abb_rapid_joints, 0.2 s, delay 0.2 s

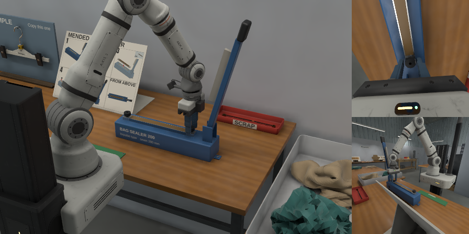R joints 28 30 119 0 32 68, 464 -212 902, -1 0 -100, 99 -10 -1, 33. Torso joints 521. Base. Camera -928 -828 1803, 78 38 -49, 43 -90 -1
MoveAbsJ [27.7,29.7,118.6,-0.1,32.2,68.4], vmax, fine, tool0;
g_MoveTo 33.3;
Set_torso [521.4];
Set_base [0.0,0.0,0.0];

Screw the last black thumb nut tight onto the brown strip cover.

MoveAbsJ [27.5,29.8,118.5,-0.6,32.3,11.2], vmax, fine, tool0;
Set_base [0.0,-0.1,0.0];
